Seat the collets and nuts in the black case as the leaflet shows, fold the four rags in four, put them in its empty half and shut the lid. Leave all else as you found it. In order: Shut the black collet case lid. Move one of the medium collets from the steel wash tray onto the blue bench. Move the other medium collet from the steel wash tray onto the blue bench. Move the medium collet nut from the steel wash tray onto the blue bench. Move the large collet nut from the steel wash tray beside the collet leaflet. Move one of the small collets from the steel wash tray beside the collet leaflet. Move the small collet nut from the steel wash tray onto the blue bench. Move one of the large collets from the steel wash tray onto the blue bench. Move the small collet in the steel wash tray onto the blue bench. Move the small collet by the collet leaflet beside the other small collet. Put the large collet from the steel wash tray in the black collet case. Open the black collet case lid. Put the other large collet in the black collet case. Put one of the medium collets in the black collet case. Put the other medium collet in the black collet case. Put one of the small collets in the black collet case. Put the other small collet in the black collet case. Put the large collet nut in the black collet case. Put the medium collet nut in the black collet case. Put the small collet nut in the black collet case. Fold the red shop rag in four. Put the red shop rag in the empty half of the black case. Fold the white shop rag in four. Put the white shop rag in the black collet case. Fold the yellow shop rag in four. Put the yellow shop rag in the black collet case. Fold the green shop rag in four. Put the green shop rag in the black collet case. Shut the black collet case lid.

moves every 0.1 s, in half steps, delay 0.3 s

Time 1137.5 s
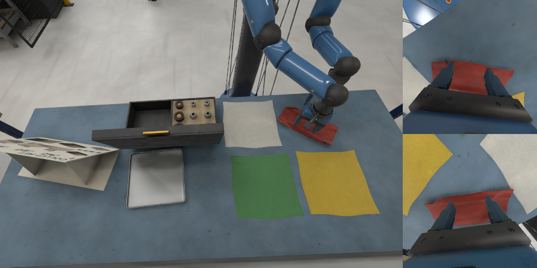C562 R611683351504600505416501555070e563613410 L629683378498600496584499445070e634633460

hold
L484494503
hold
hold
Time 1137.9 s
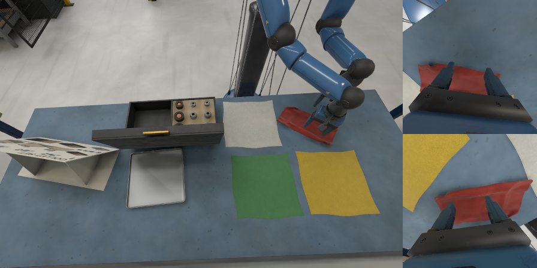C562 R618684350502600505416499554070e566612409 L636684377496600496584501445070e637633459

hold
hold
R498498502
hold
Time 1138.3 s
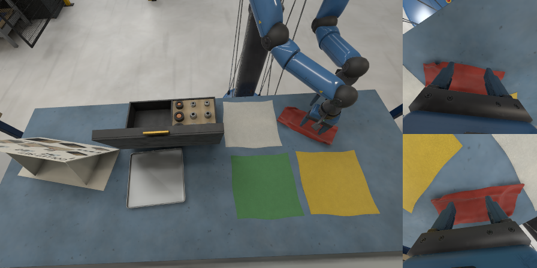C562 R616684350503600505416500555070e565613409 L634684378497600496584500445070e637633459

R492500501502500498497 L492500499
R492510505506498495500 L483506491500498500500
R489520511511496493496 L471516484500496500496
R485530511513494493500 L462524477500496500500
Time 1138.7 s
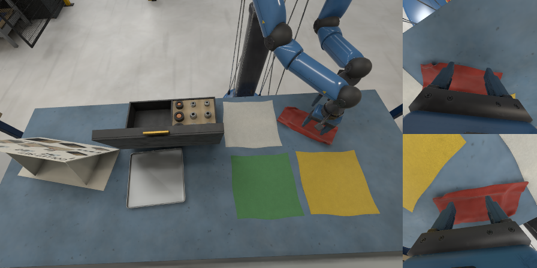C562 R616684350503600505416500554070e565612409 L634684377497600496584500445070e637633459

R487534509513496493500 L460528475500496500500
R492534505506498495500 L471534484
R496530502 L485536493498498500500
R500522502 L494530500
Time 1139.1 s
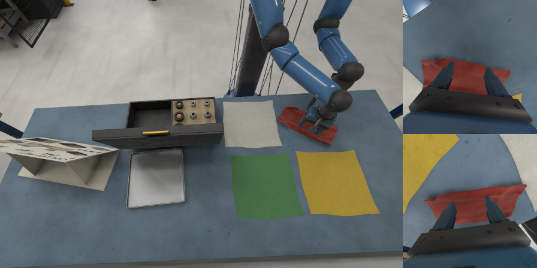C562 R614689352508599513414500552066e563612407 L627688373498600496585500448070e636633455

R502512502 L500520502
R502506500 L502510502
R500502500
hold
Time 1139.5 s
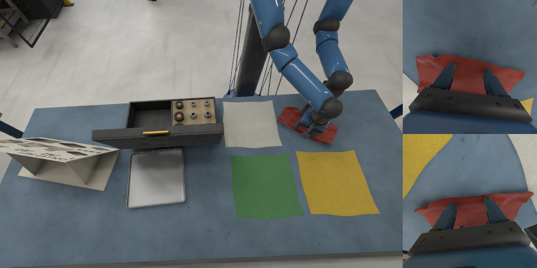C562 R613695353509598515414501551066e564611406 L624695372498600496586499449066e636633454

hold
R500502500502500500490 L502502500500500500490
R500502500500500500490 L502502500500500500490
R500502500500500500490 L500502500500500500490
